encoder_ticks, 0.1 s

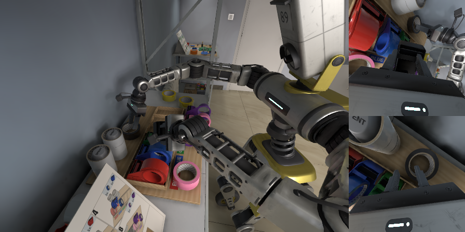R joints 94 26 -103 51 101 -64 -3, 658 -207 107, 30 15 -94, 45 -89 0, 41. L joints 96 36 -92 98 98 -42 65, 519 -6 207, 32 -68 -66, -6 -71 70, 49. Torso joints 449. Base. Camera 546 421 605, -12 -80 -59, -99 15 1
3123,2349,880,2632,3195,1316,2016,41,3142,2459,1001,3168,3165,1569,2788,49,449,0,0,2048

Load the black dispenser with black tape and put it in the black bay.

3118,2348,880,2631,3192,1321,2016,41,3142,2459,1001,3168,3166,1569,2788,30,449,0,0,2048
